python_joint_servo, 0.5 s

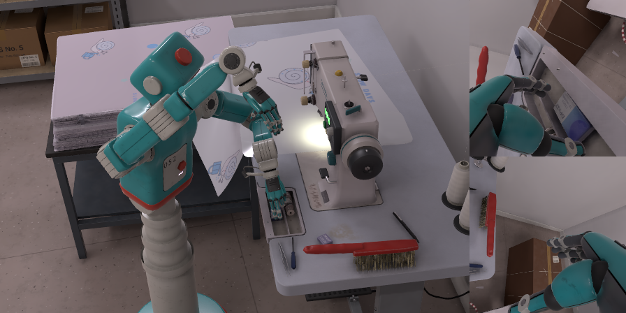R joints 144 -4 -84 40 -88 100 -136, 386 22 1160, 0 0 -100, 100 0 0, 63, tips 10 -8 81, 14 69 82, 3 70 83, -8 70 80, -19 69 68. L joints 17 58 -29 130 43 -61 2, 312 146 769, 13 12 -98, -71 71 -1, 59, tips 10 3 82, 16 -65 83, 4 -66 83, -6 -26 43, -14 -26 39. Torso joints 266. Camera 1215 -1021 2114, -52 59 -62, 77 63 -6
right.servo_j([2.508, -0.073, -1.469, 0.690, -1.542, 1.748, -2.369])
right.gripper.move(0.063)
right.move_thumb(0.010, -0.008, 0.081)
right.move_index(0.014, 0.069, 0.082)
right.move_middle(0.003, 0.070, 0.083)
right.move_ring(-0.008, 0.070, 0.080)
right.move_little(-0.019, 0.069, 0.068)
left.servo_j([0.292, 1.005, -0.504, 2.273, 0.746, -1.065, 0.043])
left.gripper.move(0.059)
left.move_thumb(0.010, 0.003, 0.082)
left.move_index(0.016, -0.065, 0.083)
left.move_middle(0.004, -0.066, 0.083)
left.move_ring(-0.006, -0.026, 0.043)
left.move_little(-0.014, -0.026, 0.039)
torso.move(0.266)

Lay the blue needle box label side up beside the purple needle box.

right.servo_j([2.507, -0.072, -1.469, 0.689, -1.542, 1.747, -2.370])
left.servo_j([0.265, 1.030, -0.494, 2.282, 0.751, -1.050, 0.049])
left.gripper.move(0.060)
left.move_ring(-0.006, -0.027, 0.043)
left.move_little(-0.014, -0.025, 0.038)
